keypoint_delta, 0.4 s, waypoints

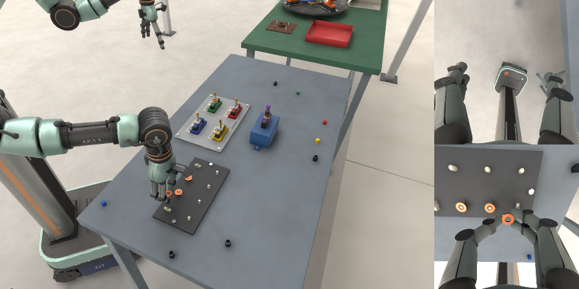R -138 630 453, 0 100 -1, -35 -1 -94, 13, tips 0 -16 145, 12 15 147, -12 14 147. L -278 518 1175, 0 100 0, 61 0 -79, 126, tips 0 75 145, 12 -74 147, -12 -74 147. Base. Camera 1512, 0 70 71, 100 0 0

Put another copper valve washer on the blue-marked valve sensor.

R527478642488499488514499511t500506498i500494498m500494498 L500501501501499500501500500 B500500500
